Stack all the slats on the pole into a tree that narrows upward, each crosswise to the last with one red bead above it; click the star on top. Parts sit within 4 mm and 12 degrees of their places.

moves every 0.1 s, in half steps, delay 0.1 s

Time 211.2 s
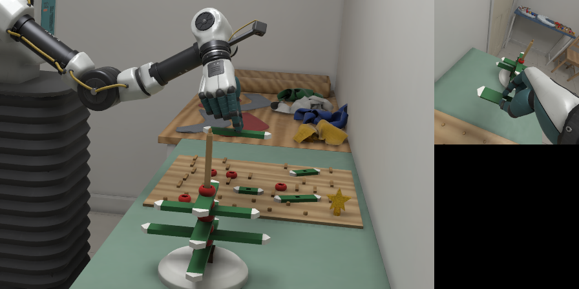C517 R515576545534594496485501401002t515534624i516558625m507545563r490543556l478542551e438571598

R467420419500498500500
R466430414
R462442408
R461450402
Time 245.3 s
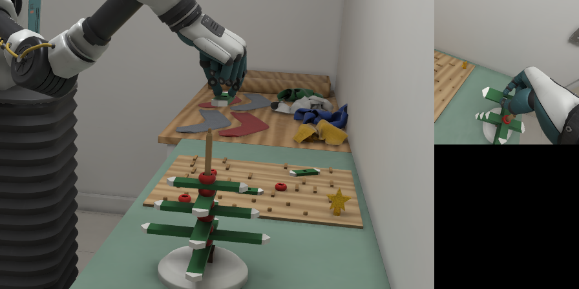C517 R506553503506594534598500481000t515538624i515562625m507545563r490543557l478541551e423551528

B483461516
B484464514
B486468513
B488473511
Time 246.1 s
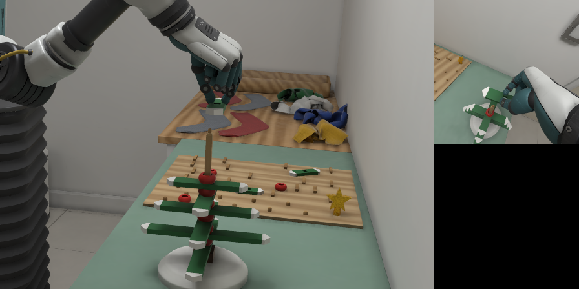C517 R503552488504594534599500488000t515538624i515562625m507545563r490543557l478541551e419551507

hold
hold
hold
hold
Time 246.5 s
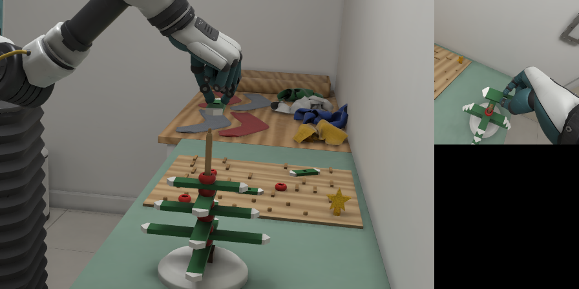C517 R503552487504594534599500488000t515538624i515562625m507545563r490543557l478541551e419551506

hold
hold
hold
hold
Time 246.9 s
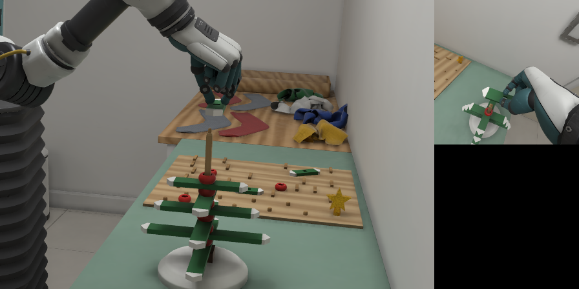C517 R503553487504594534599500488000t515538624i515562625m507545563r490543557l478541551e418551505

R494500512502500500500
R490506519504502501500
R486514528506504501500
R487520532508504500500
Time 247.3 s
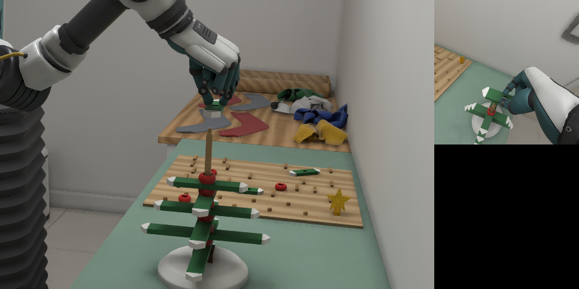C517 R502554489504593536599501487000t515538624i515562625m507545563r490543557l478541551e417552505

R489526523506502501500
R494528512
R497526505
R499522502
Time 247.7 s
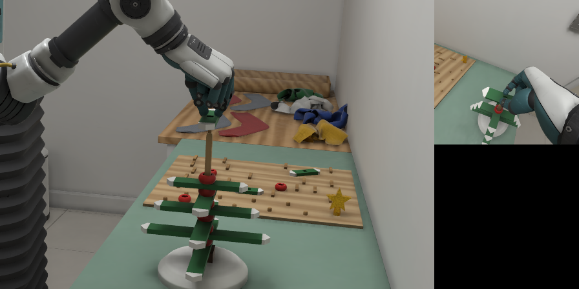C517 R501560493504592539599502486000t515538624i515562625m507545563r490543557l478541551e412557503

R499518502
R499516502
R497514503
R497510503
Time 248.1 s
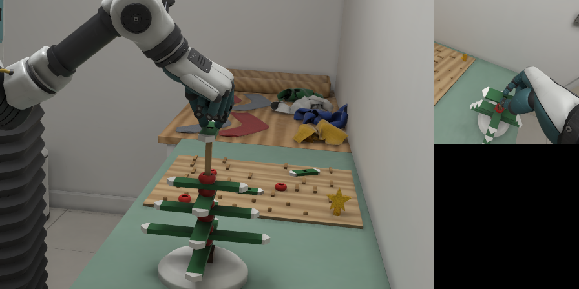C517 R501564493504592539599502486000t515538624i515562625m507545563r490543557l478541551e410559502

R496504501
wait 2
R499496502
hold
R499504502
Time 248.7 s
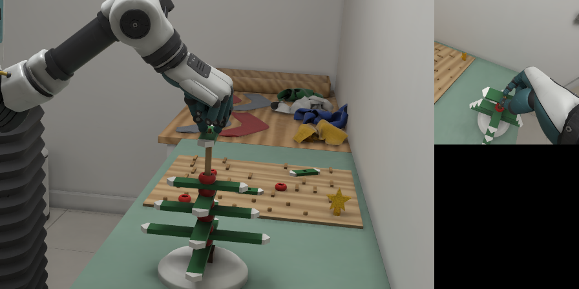C517 R501566493504592539599502486000t515538624i515562625m507545563r490543557l478541551e409560502

R497520503
R497542503
R499564502
R499568502
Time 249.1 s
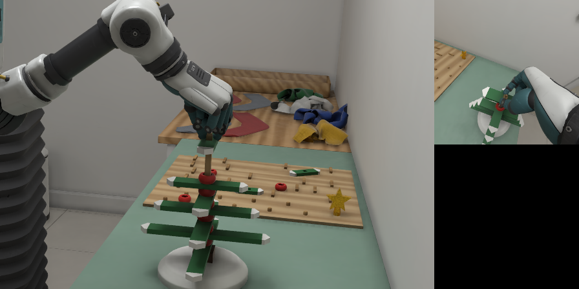C517 R501570493504592539599502486000t515538624i515562625m507545563r490543557l478541551e407562502

R499552502
R499526502
hold
hold
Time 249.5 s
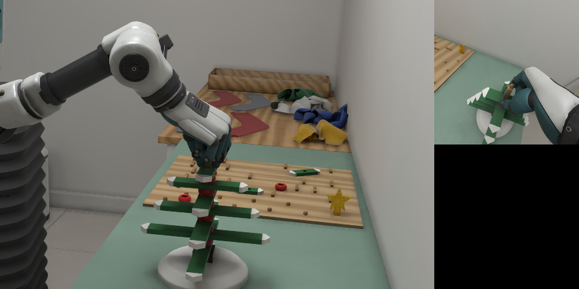C517 R501582493504592539599502486001t515538625i515561625m507545564r490543557l478541551e404566502

Rt500508497i501492498
Rt500507497i501493498
Ri501494498
Rt500502499i500498499m500500502r500499502l500499501
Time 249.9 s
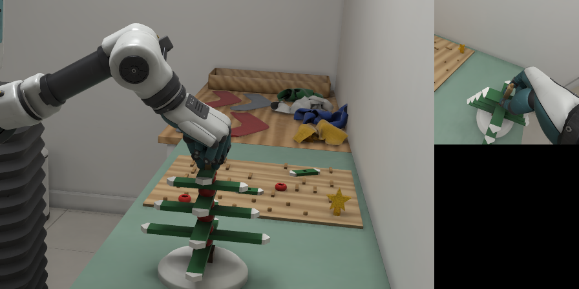C517 R501582493504592539599502486001t515537624i515561625m507545564r490543557l478541551e404566502

Rt500491500i500506500m500499503r500497504l501498506
Rt500484500i499511500m500499506r500499505l501498507
Rt500484500i499512500m499499508r500499504
Rt500490500l500500504
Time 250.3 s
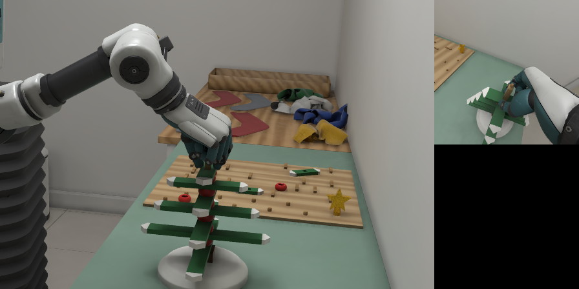C517 R501582493504592539599502486010t515530624i515566625m507544567r490540561l479539556e404566502

Ri500503500m500500505r500500502l500500502
Rm500500502r500500502
Rr500500502
Rr500500502
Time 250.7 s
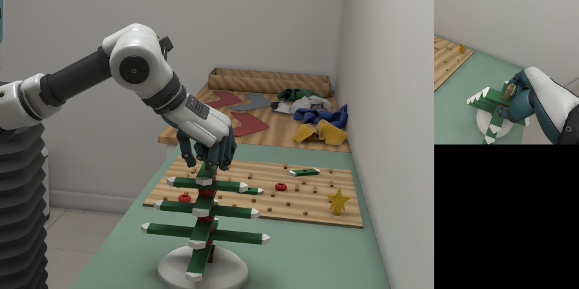C517 R501582493504592539599502486023t515520624i515574625m506543574r490540565l479539560e404566502

hold
Rr500500501
R498494500
R497482497
R495468489
R493454469
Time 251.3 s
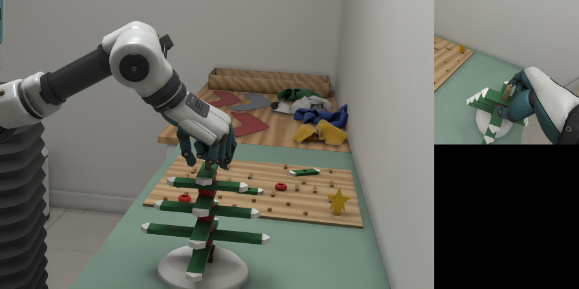C517 R501580492504592539599502486023t515520624i515574625m506543574r490540566l479539560e404566502

R489446451
R489434451
R492426467
R498426500
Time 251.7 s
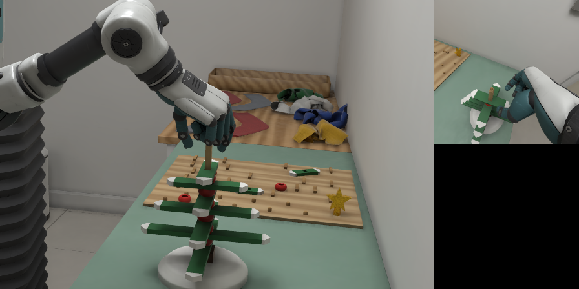C517 R500571484504592539599502486023t515520624i515574625m506543574r490540566l479539560e407559500

R502434534498498500500
R507448572
R510458598498498499500
R514476614498496500500
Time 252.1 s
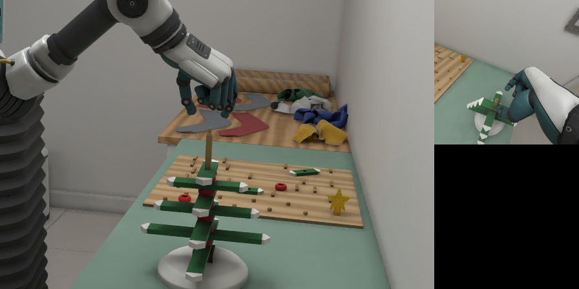C517 R501558491504592538599502487023t515520624i515574625m506543574r490540566l479539560e412555502

R515484618498496500500
R515490618498496500500
R513494616498496499500
R513498616
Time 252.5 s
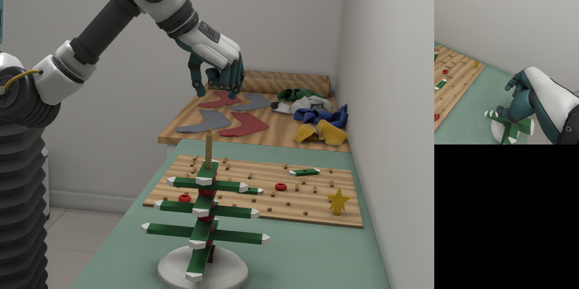C517 R504555515503593537599501489023t515520624i515574625m506543574r490540566l479539560e419562513

R513500616498498500500
R515506618498496500500
R514516614498496499500
R512538606498496499500
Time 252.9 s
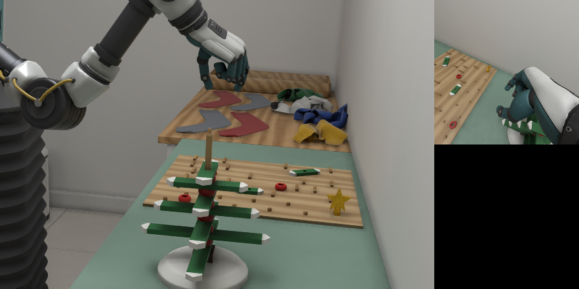C517 R507556538503593536600501491023t515520624i515574625m506543574r490540566l479539560e427568531

R510558594
R509578574498498500500
R506594554
R501606533
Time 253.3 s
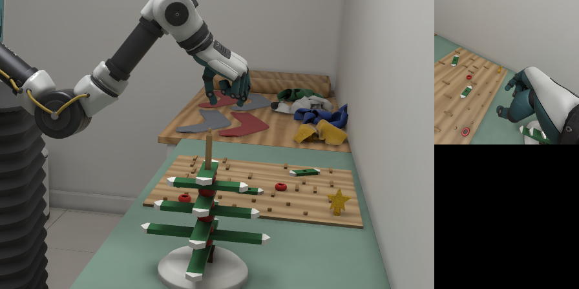C517 R510570556502594534600500493023t515520624i515574625m506543574r490540566l479539560e427577549

R500610516
R499612506
R499612504
R499608502
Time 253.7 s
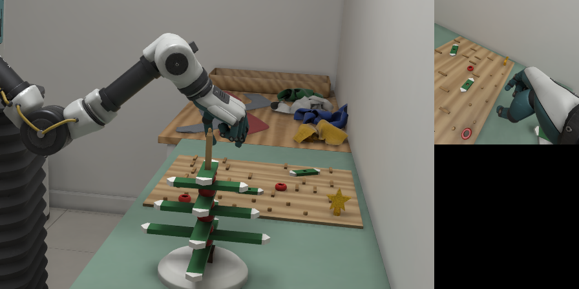C517 R510593559502594534600501493023t515520624i515574625m506543574r490540566l479539560e418587554

R497600503
R498574500
R498546500
R498520500
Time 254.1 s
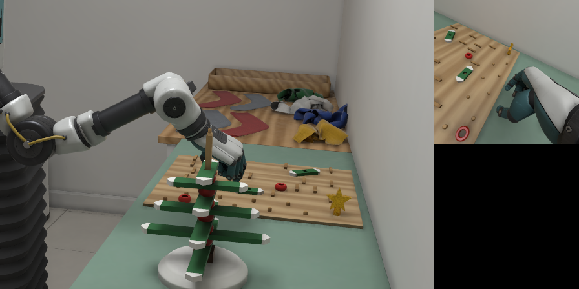C517 R510612559502594534600500493023t515520624i515574625m506543574r490540566l479539560e411593554

hold
hold
hold
R499496502 B499503502
B497513509
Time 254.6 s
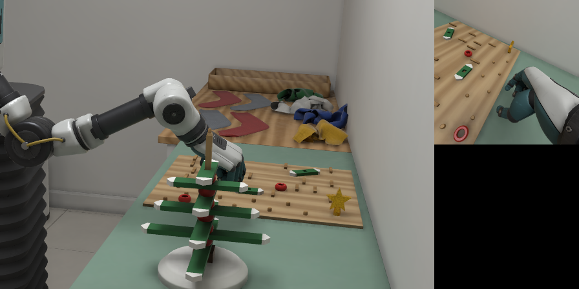C517 R510614559502594534600500493023t515520624i515574625m506543574r490540566l479539560e410594554

B495528518
B492541527
B490550532
B488554535
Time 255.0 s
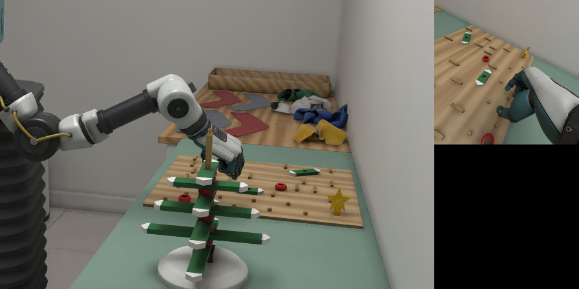C517 R510614580500594534600500499023t515520624i515574625m506543574r490540566l479539560e410594567

B489553535
B490547531
B492536524
B495523515
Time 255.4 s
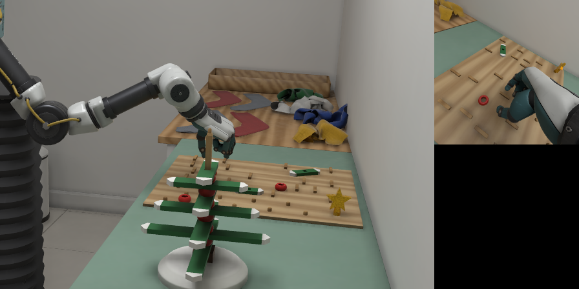C517 R506614616497594534600500508023t515520624i515574625m506543574r490540566l479539560e407594593

hold
hold
hold
hold
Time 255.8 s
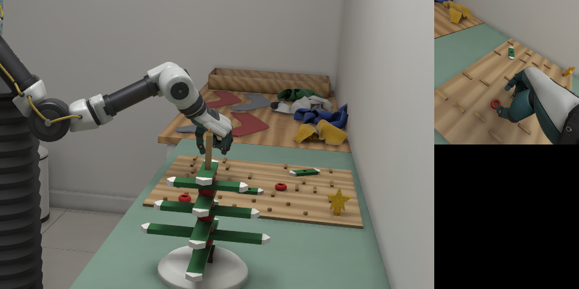C517 R505614621496594534600500510023t515520624i515574625m506543574r490540566l479539560e407594600

hold
hold
hold
hold
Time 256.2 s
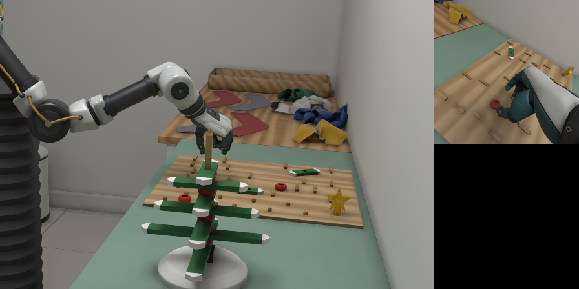C517 R505614622496594534600500510023t515520624i515574625m506543574r490540566l479539560e406594601

hold
hold
R497506505
R496518509
